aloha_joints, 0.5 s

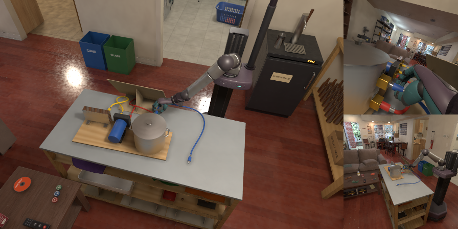R joints 12 61 -34 99 35 -31 32, 513 -451 144, 39 -40 -83, 8 -88 47, 14, tips 16 30 124, 24 59 125, 6 59 126, -10 43 56, -22 42 51. Torso joints 748. Base. Camera 1538 -135 1325, -65 -13 -75, -24 97 4
[0.210, 1.058, -0.594, 1.735, 0.605, -0.546, 0.556, 0.15, 0.016, 0.030, 0.124, 0.024, 0.059, 0.125, 0.006, 0.059, 0.126, -0.010, 0.043, 0.056, -0.022, 0.042, 0.051, 0.748, 0.000, 0.000, 0.000]

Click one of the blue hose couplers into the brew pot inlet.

[0.198, 1.067, -0.601, 1.714, 0.629, -0.528, 0.541, 0.00, 0.017, 0.061, 0.111, 0.022, 0.046, 0.120, 0.005, 0.045, 0.119, -0.011, 0.042, 0.056, -0.021, 0.041, 0.051, 0.748, 0.000, 0.000, 0.000]
